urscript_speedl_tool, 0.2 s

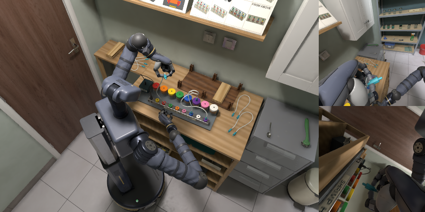R 22 1227 827, 29 16 94, -95 -4 30, 4, tips 18 33 107, 18 61 108, 6 43 74, -10 40 66, -21 39 60. L 10 785 737, 8 90 -42, -98 0 -18, 1, tips 18 -35 106, 20 -57 107, 6 -45 63, -10 -43 56, -22 -42 51. Base. Camera 2204, -2 81 58, 100 3 0

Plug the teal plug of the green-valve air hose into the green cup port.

speedl(in_tool([0.000, -0.001, 0.002, 0.00, 0.00, 0.00]), a=5) # right
rq_move(251) # right
set_thumb([0.000, -0.005, -0.002]) # right
set_index([0.003, -0.009, 0.000]) # right
set_middle([0.000, 0.000, 0.000]) # right
set_ring([0.000, 0.000, 0.000]) # right
set_little([0.000, 0.000, 0.000]) # right
speedl(in_tool([0.000, 0.000, 0.000, 0.00, 0.00, 0.00]), a=5) # left
rq_move(255) # left
set_thumb([0.000, 0.000, 0.000]) # left
set_index([0.000, 0.000, 0.000]) # left
set_middle([0.000, 0.000, 0.000]) # left
set_ring([0.000, 0.000, 0.000]) # left
set_little([0.000, 0.000, 0.000]) # left
set_base([0.000, 0.000, 0.00])
